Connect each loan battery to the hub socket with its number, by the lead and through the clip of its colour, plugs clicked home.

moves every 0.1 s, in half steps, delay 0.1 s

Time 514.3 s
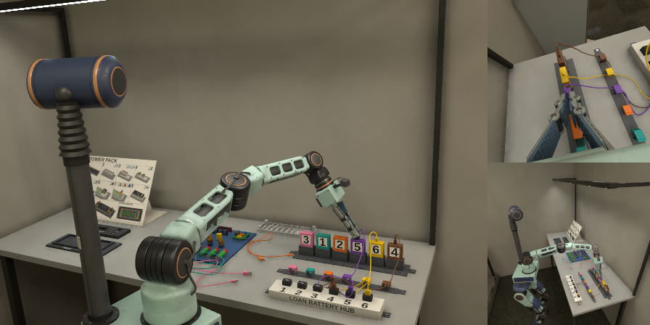C515 R583665636550584478456502410005e484610592

hold
hold
R500514503
R500520503
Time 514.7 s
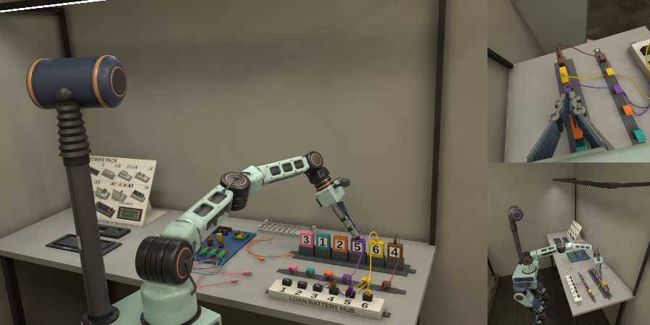C515 R583665636550584478456502410005e485610592

R500522500
R500526500
hold
hold
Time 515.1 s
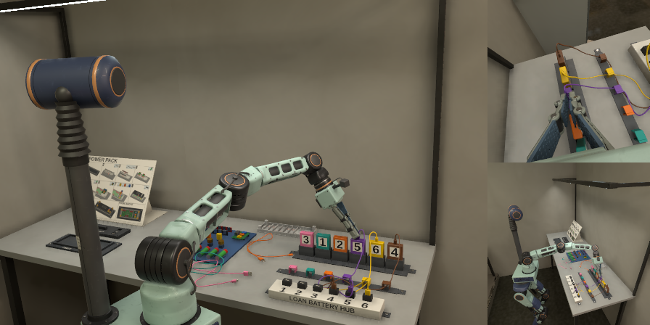C515 R583665636551583478457503410005e484610593

R502520501
R502514501502500504500
R500510503
R500506503500500503500
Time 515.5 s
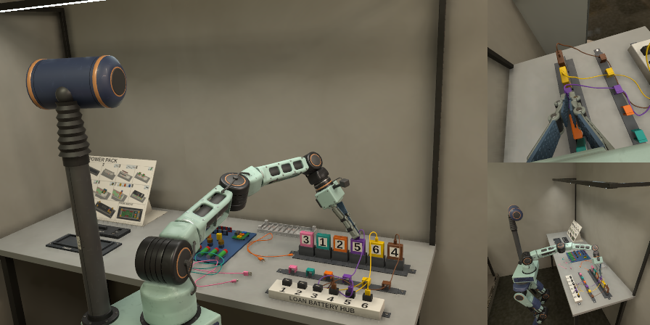C515 R583665636551583478457502410005e484610592

hold
R500504500
hold
hold
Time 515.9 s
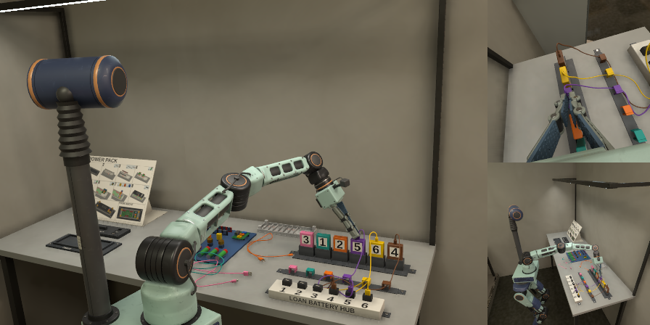C515 R583665636550584477457502410005e484610592

hold
hold
hold
hold
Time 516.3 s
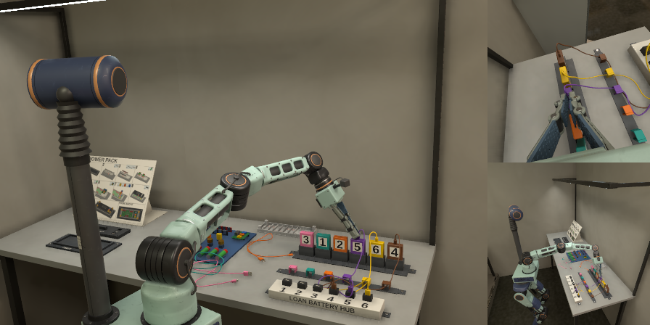C515 R583665636550584477457502410005e484610592

hold
hold
hold
hold
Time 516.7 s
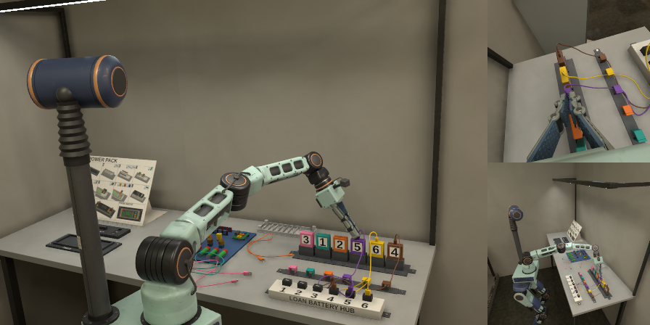C515 R583665636550584477457502410005e484610592

hold
hold
hold
hold
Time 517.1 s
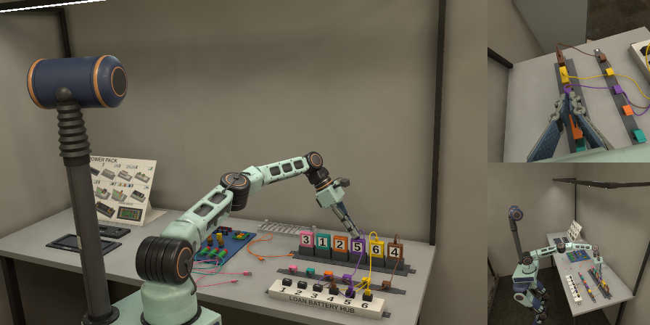C515 R583665636550584477457502410005e484610592

hold
hold
hold
hold
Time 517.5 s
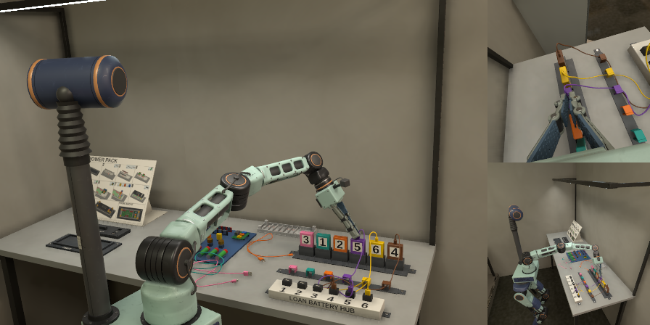C515 R583665636550584477457502410005e484610592

hold
hold
hold
hold
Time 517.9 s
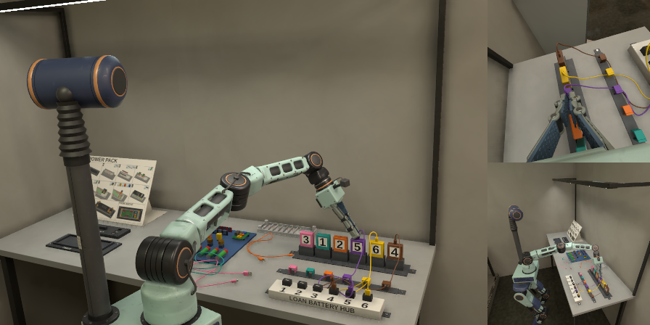C515 R583665636550584477457502410005e484610592

hold
hold
hold
hold
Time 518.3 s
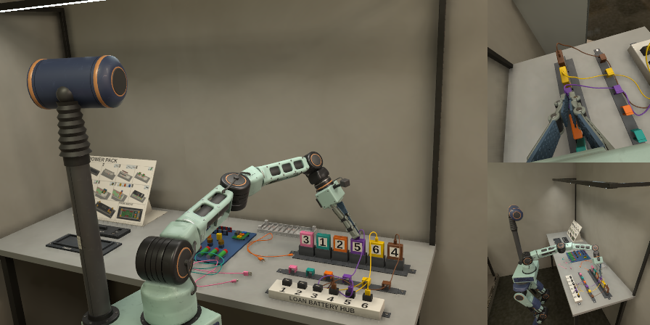C515 R583665636550584477457502410005e484610592

hold
hold
hold
hold
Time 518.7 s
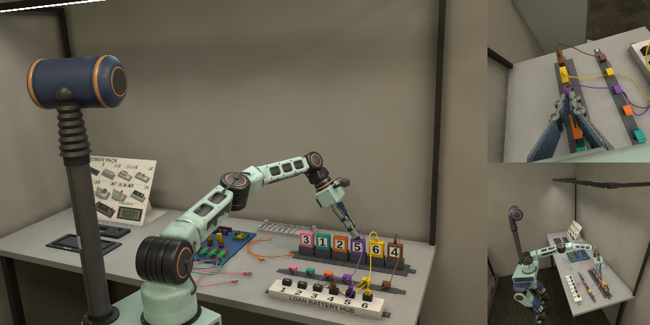C515 R583665636550584477457502410005e484610592

hold
hold
hold
hold
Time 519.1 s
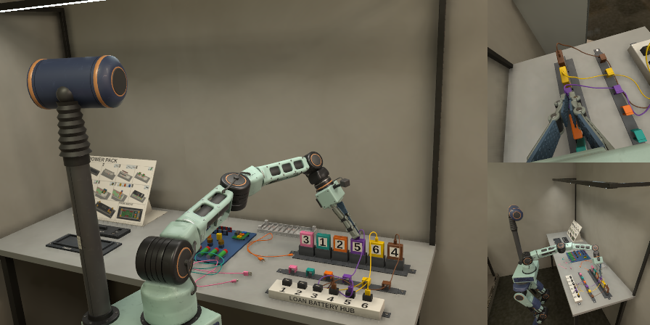C515 R583665636550584478457502410005e484610592

hold
hold
hold
hold
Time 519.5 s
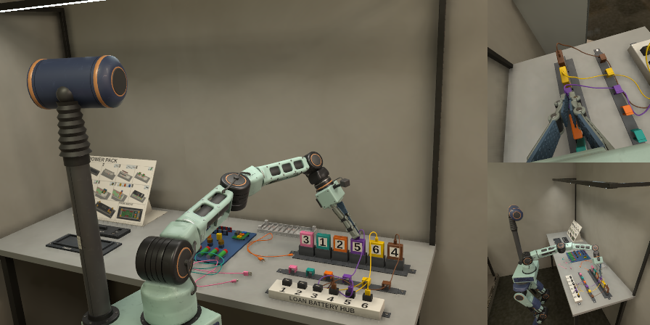C515 R583665636550584478457502410005e484610592

hold
hold
hold
hold
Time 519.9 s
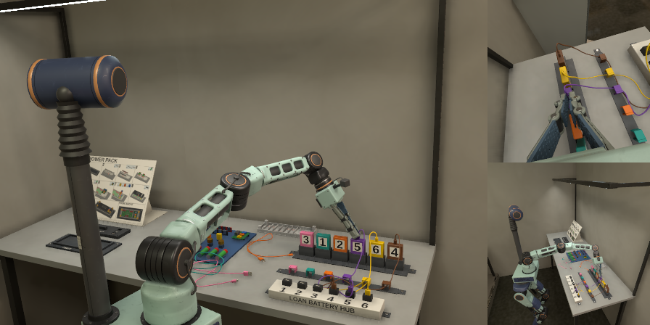C515 R583665636550584478457502410005e484610592

hold
R499504502502500501511
hold
hold
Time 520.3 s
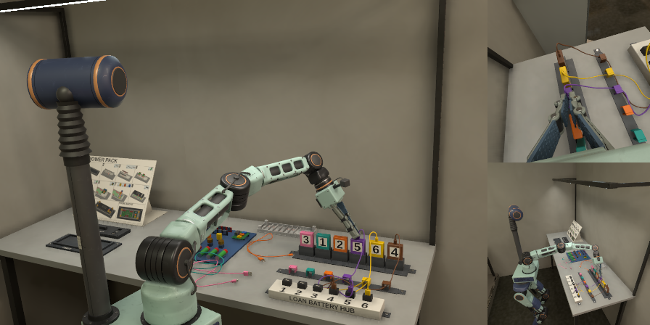C515 R583666636550584478457502410011e484610592

hold
hold
R495492503
R489480506
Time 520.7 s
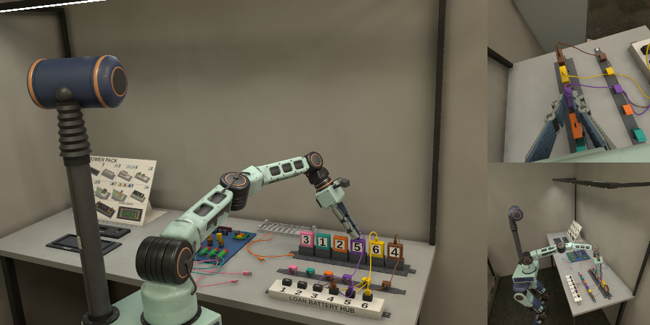C515 R583666636550584478457502410017e484610592

R479460511
R474448512498500499500
R471436512
R475430513
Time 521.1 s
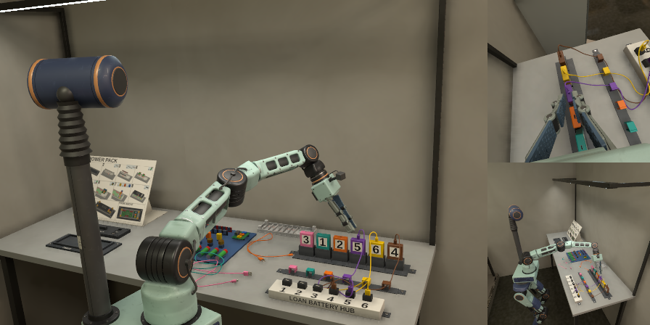C515 R578656639550584478457502410017e481605593

R483440507
R493458502500500500500
R499480502
R500494500
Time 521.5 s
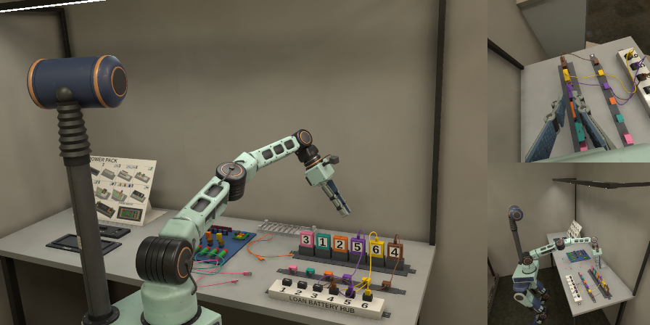C515 R575645640550584478457502410017e483601591

R501500498
hold
hold
hold
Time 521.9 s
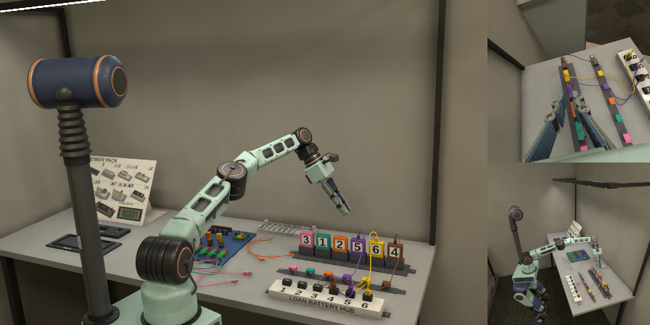C515 R575644640550584478457502410017e483601591

B498504500
B496510500
B493516500
B490521500
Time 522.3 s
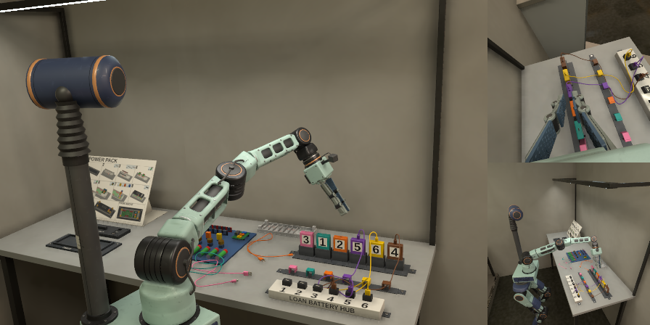C515 R572644641550584478457502410017e479601592

B487526500
B486530500
B485533500
B484535500
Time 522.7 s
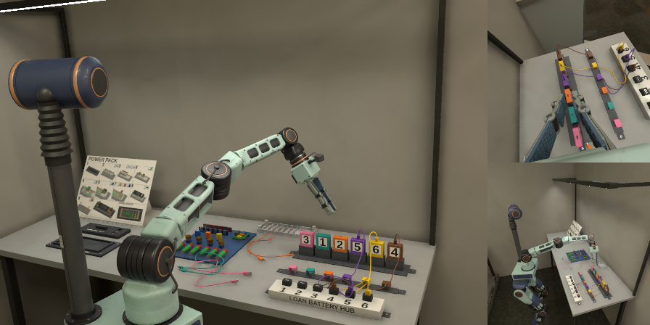C515 R560644644550584478457502410017e465601595

B484535500
B484533499
B485531499
B486529500
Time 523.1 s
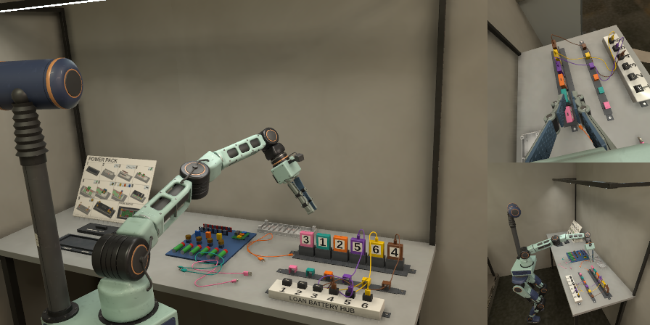C515 R544644648550584478457502410017e450601599

B489525500
B491520500
B494514500
B496507500
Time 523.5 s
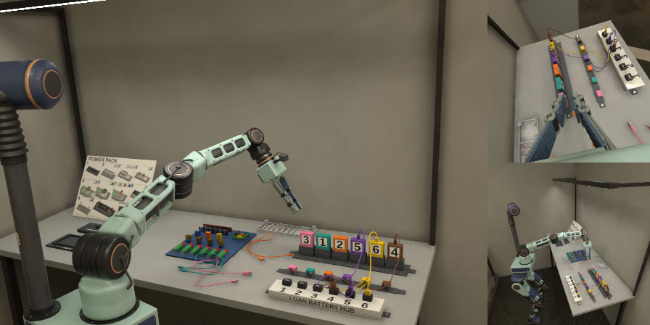C515 R533644651550584478457502410017e440601602

hold
hold
hold
hold
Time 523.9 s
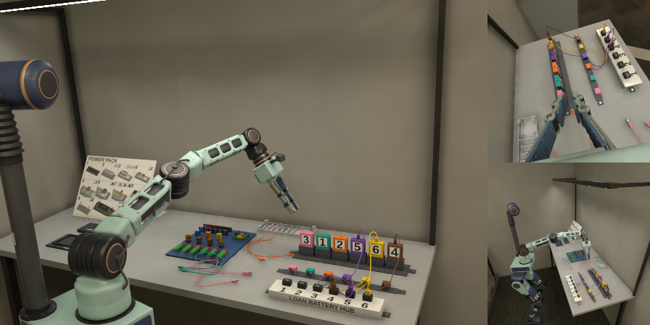C515 R532644650550584478457502410017e439601601

hold
hold
hold
hold
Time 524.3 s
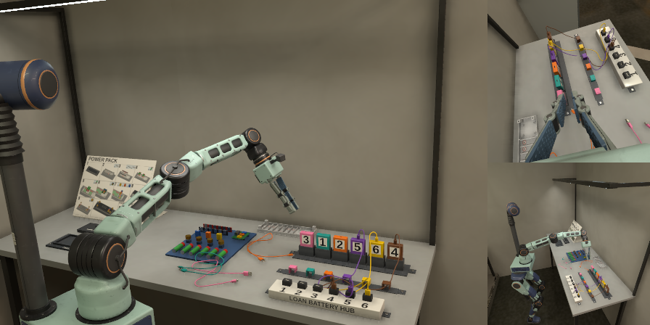C515 R532644651550584478457502410017e439601601

hold
hold
hold
hold
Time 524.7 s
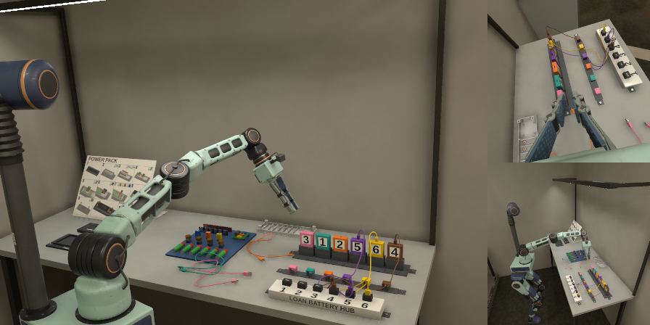C515 R532644651550584478457502410017e439601601

hold
hold
hold
hold
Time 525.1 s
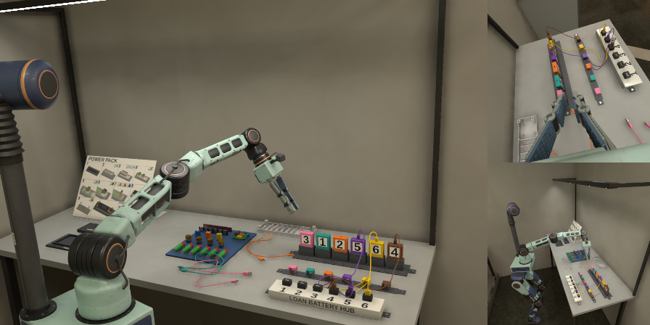C515 R532644651550584478457502410017e439601601

hold
hold
hold
hold
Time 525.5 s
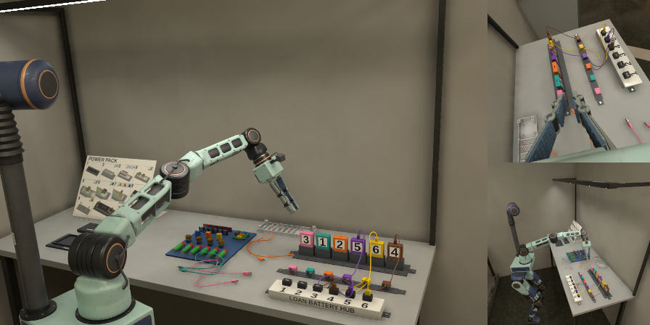C515 R532644651550584478457502410017e439601601

hold
hold
hold
hold
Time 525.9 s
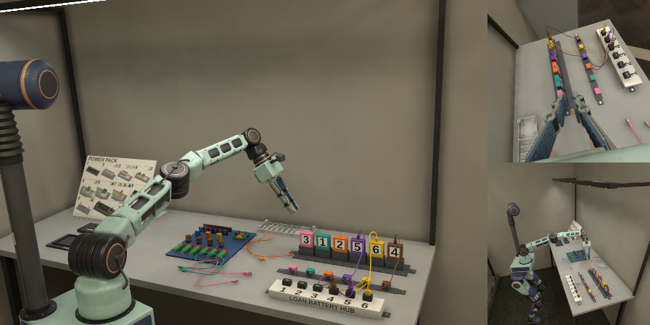C515 R532644651550584478457502410017e439601601

hold
hold
hold
hold
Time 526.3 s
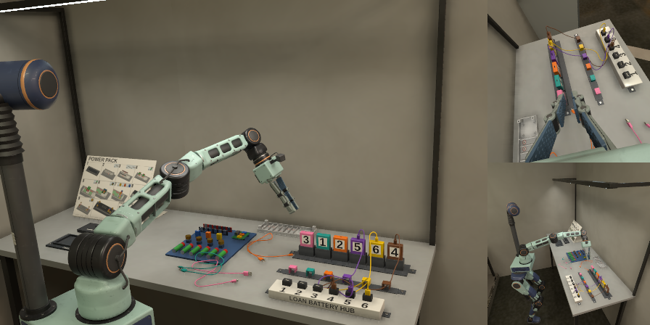C515 R532644651550584478457502410017e439601601

hold
hold
hold
hold
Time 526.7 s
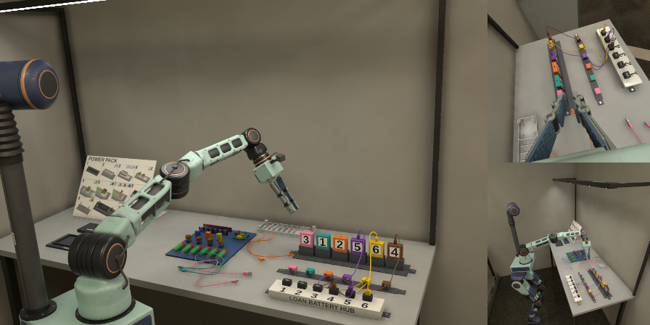C515 R532644651550584478457502410017e439601601

hold
hold
hold
hold
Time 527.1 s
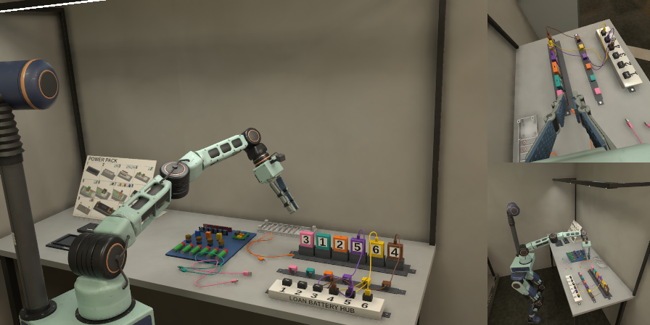C515 R532644651550584478457502410017e439601601

hold
hold
hold
hold
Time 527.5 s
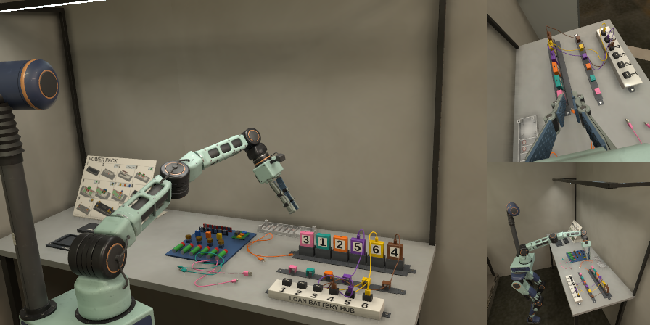C515 R532644651550584478457502410017e439601601

hold
hold
hold
hold
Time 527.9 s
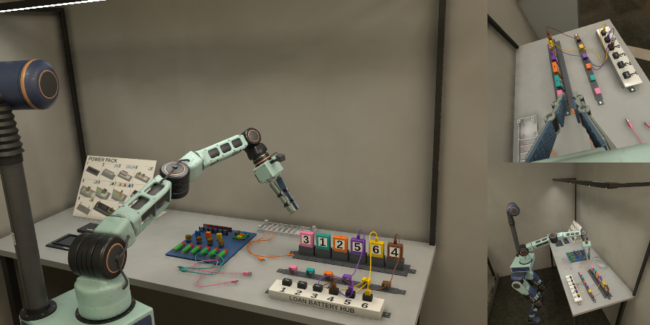C515 R532644651550584478457502410017e439601601

hold
hold
hold
hold
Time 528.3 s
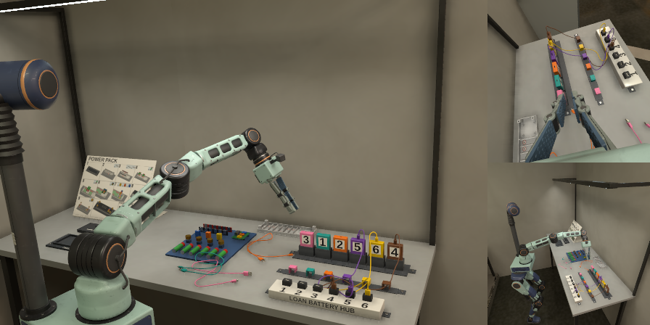C515 R532644651550584478457502410017e439601601

hold
hold
hold
R497500500510502501500
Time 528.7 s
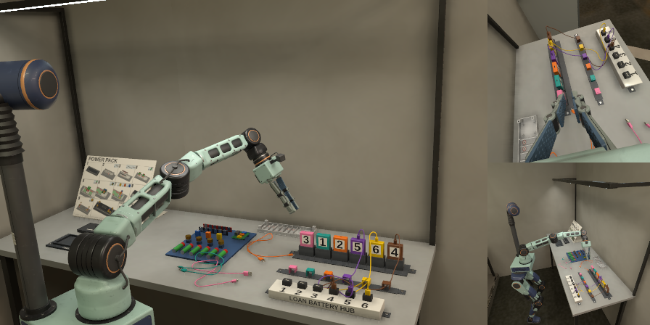C515 R532644651550584478457502410017e439601601

R496500499521504503500
R489498498537504506500
R486498495549506508500
R480500493557512510500
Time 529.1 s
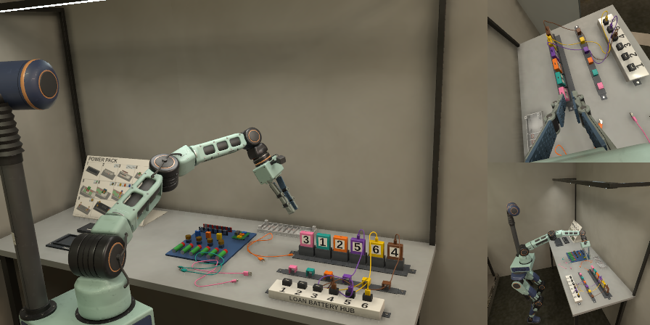C515 R530645650547588495454519413017e425589602

R480502493565518511500
R480504493572524512500
R478504492575530515500
R478508492572536515500
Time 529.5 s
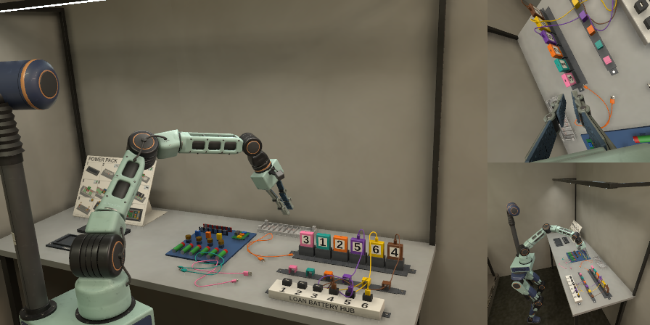C515 R526645649541585534440553441017e416568592

R480510493566540515500e500438442
R480512496559542517500e500458457
R481512497554544518500e494476476
R483514498551546518500e480496501
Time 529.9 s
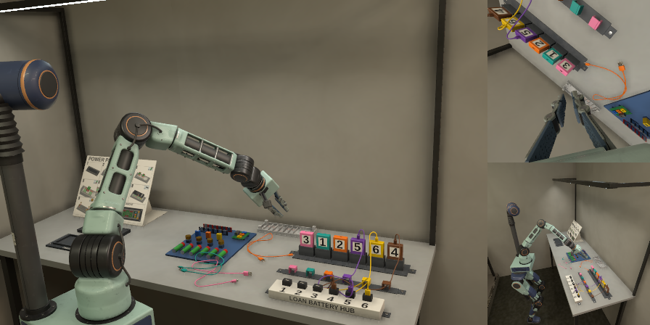C515 R521647647546566559422562492017e416558582

R483518501549550519500
R483520504548554521500
R482520505544556523500
R483520504540560524500
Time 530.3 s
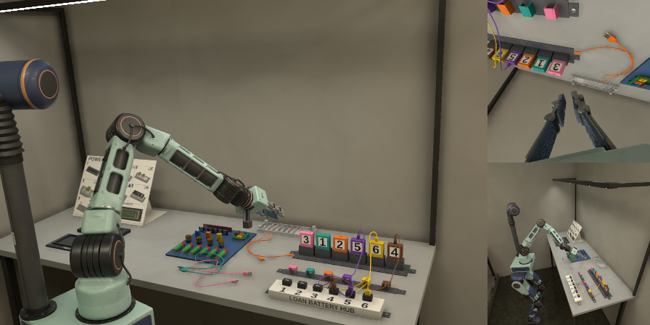C515 R516652648560553560420542543017e406562588

R485522505534564525500
R489528509529568528500
R494534513523570531500
R500544516518572531500
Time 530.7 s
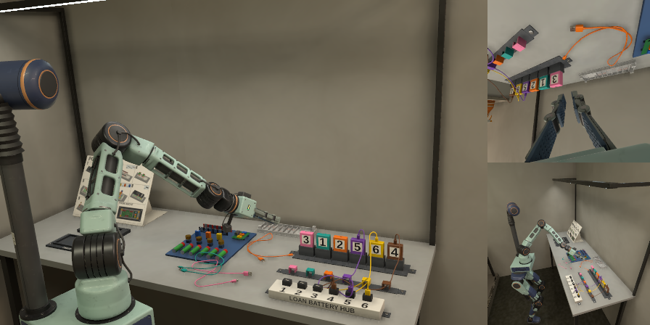C515 R514658649574554539447512584017e395571595

R504552517511570530500
R508560518505558528500
R514566515499544523500
R512562511498528514500
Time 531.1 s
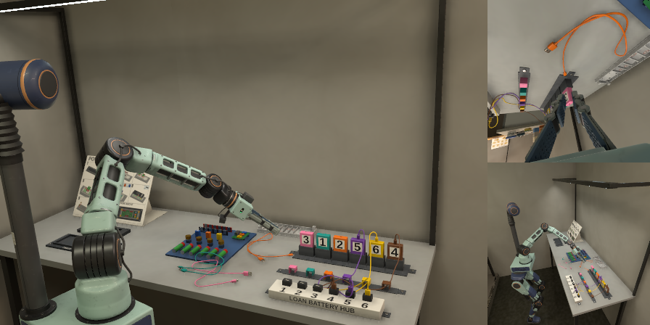C515 R514669653572569507491499600017e400586605

R509548508499512507500
R505526504
hold
R502500501
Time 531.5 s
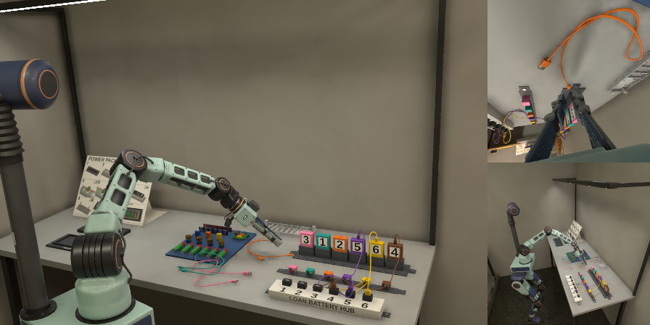C515 R516678655569573500501500600017e404592607

R500500500500500500500
hold
hold
hold
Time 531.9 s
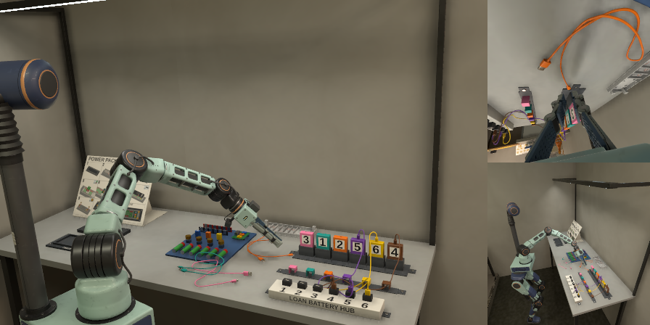C515 R516678655569573500501500600017e404592607

hold
hold
hold
hold
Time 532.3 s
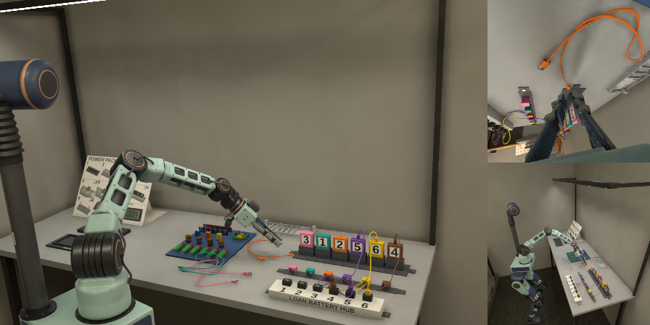C515 R516678655569573500501500600017e404592607

hold
hold
hold
hold
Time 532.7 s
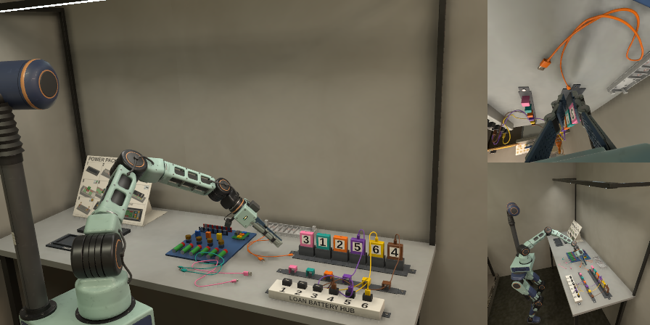C515 R516678655569573500501500600017e404592607

hold
hold
hold
hold
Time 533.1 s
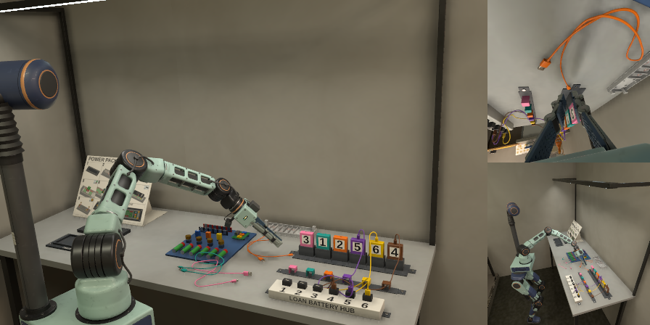C515 R516678655569573500501500600017e404592607

hold
hold
R511510499500498494500
R524522500501496487500
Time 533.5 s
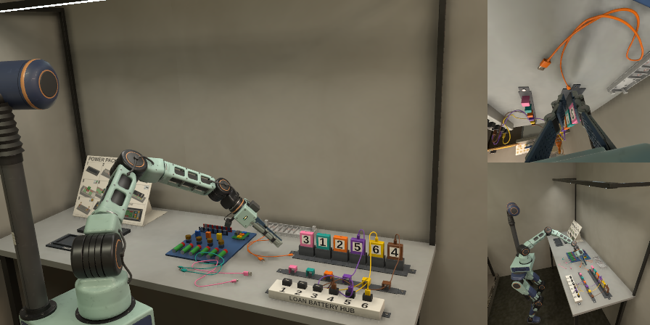C515 R516678655569572500500499600017e403593608

R535536499500496482500
R538538499500496482500
R530530499501496487500
R517522499
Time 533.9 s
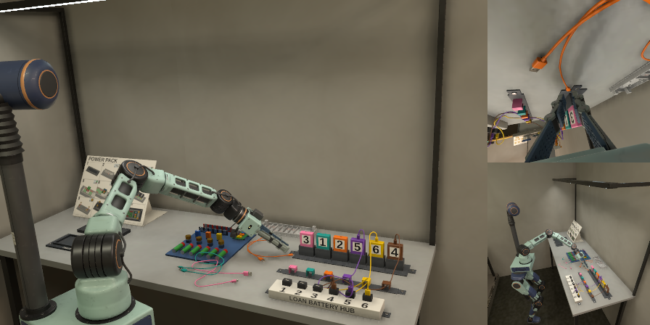C515 R524686654577563502498500600017e403605611

R507514501e499522504
R502514501e496522505
R499512502e500512503
R498508499e502504501
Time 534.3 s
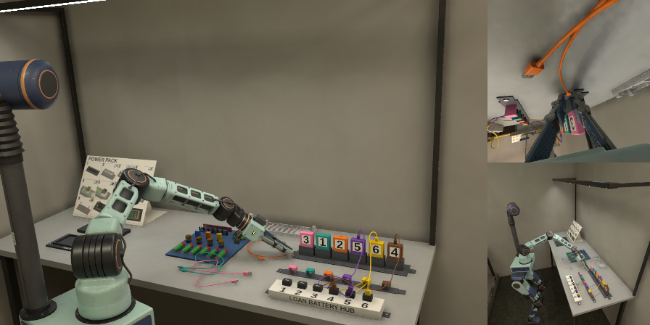C515 R525689655578562503497500600017e403609612

Re499506502
R501506498
hold
hold
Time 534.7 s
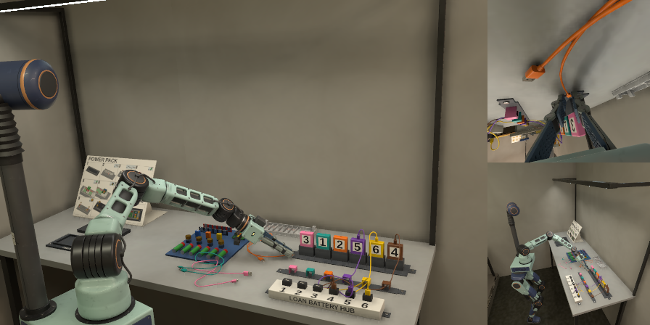C515 R525690655578562503497499600017e402609612

hold
hold
hold
hold
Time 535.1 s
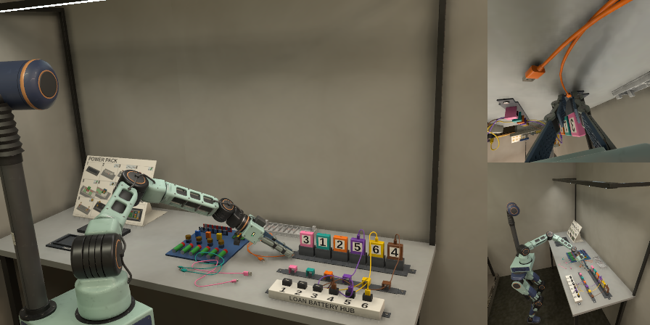C515 R525690655578562503497499600017e402609612

hold
R501506498500500500483
hold
R502504501
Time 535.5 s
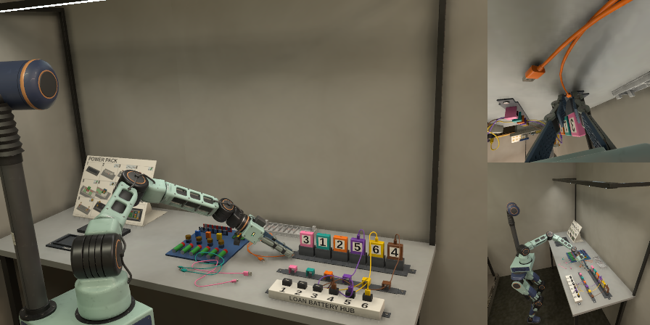C515 R525690654578562503497500600012e402610612

hold
R500504503
hold
hold
